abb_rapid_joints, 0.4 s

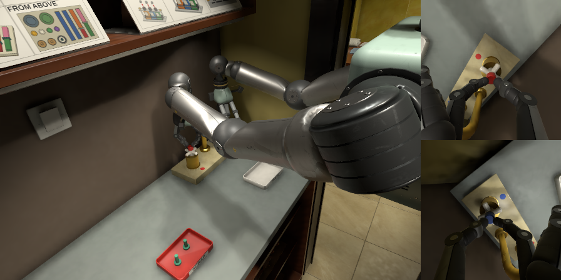R joints 57 -3 14 48 -46 -110 -116, 716 -213 138, -1 -2 -100, -91 41 0, 7, tips 0 -14 144, 23 102 130, 0 11 146, -23 100 132. L joints 58 -17 2 43 -39 -106 -93, 694 16 138, -1 0 -100, 81 58 -1, 8, tips 0 14 145, 23 -103 129, 0 -12 146, -23 -99 132. Torso joints 809. Base. Camera 13 564 664, 62 -60 -51, -73 -68 -9
T_ROB_R: MoveAbsJ [56.9,-3.3,13.8,48.2,-46.2,-110.2,-116.1], vmax, fine, tool0;
T_ROB_R: g_MoveTo 7.2;
T_ROB_R: Set_thumb [0.0,-13.6,144.4];
T_ROB_R: Set_index [23.0,101.9,129.7];
T_ROB_R: Set_middle [0.0,11.3,146.2];
T_ROB_R: Set_ring [-23.0,99.9,131.7];
T_ROB_L: MoveAbsJ [58.4,-16.7,1.7,42.6,-38.6,-105.7,-93.2], vmax, fine, tool0;
T_ROB_L: g_MoveTo 7.8;
T_ROB_L: Set_thumb [0.0,14.0,144.6];
T_ROB_L: Set_index [23.0,-102.7,128.9];
T_ROB_L: Set_middle [0.0,-11.5,146.2];
T_ROB_L: Set_ring [-23.0,-99.2,132.2];
Set_torso [809.5];
Set_base [0.0,0.0,0.0];

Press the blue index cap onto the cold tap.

T_ROB_R: MoveAbsJ [57.0,-2.4,12.2,46.1,-45.7,-107.8,-116.0], vmax, fine, tool0;
T_ROB_R: g_MoveTo 3.0;
T_ROB_R: Set_thumb [0.0,-8.6,144.5];
T_ROB_R: Set_index [23.0,102.6,129.8];
T_ROB_R: Set_middle [0.0,11.9,146.2];
T_ROB_R: Set_ring [-23.0,102.3,129.2];
T_ROB_L: MoveAbsJ [58.7,-16.0,0.4,40.3,-37.9,-103.4,-93.4], vmax, fine, tool0;
T_ROB_L: g_MoveTo 3.4;
T_ROB_L: Set_thumb [0.0,8.2,144.8];
T_ROB_L: Set_index [23.0,-102.5,129.1];
T_ROB_L: Set_middle [0.0,-12.6,146.4];
T_ROB_L: Set_ring [-23.0,-102.7,128.9];
